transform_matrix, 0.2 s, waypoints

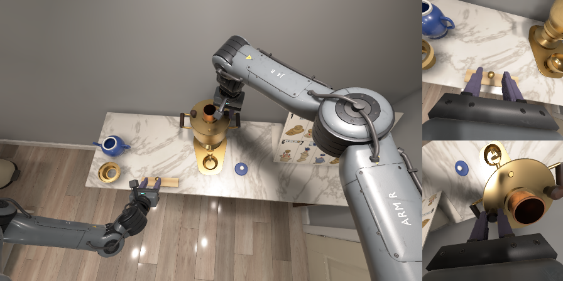R 583 -25 263, 0 0 -100, 18 98 0, 23. L 330 258 94, 71 3 -71, 4 -100 0, 44. Base. Head 5 69. Camera 216 4 918, 36 3 -93, 8 -100 0
right matrix: -0.984 0.176 0.003 0.583 0.176 0.984 -0.001 -0.025 -0.003 -0.001 -1.000 0.263; gripper: 0.023
left matrix: 0.708 0.038 0.705 0.330 0.024 -0.999 0.030 0.258 0.706 -0.004 -0.709 0.094; gripper: 0.044
base: 0.000 0.000 0.000
head: 0.080 1.202

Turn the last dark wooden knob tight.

right matrix: -0.984 0.176 0.003 0.583 0.176 0.984 -0.001 -0.025 -0.004 -0.001 -1.000 0.263; gripper: 0.038
left matrix: 0.708 0.038 0.705 0.330 0.024 -0.999 0.030 0.257 0.706 -0.004 -0.709 0.094
head: 0.078 1.202
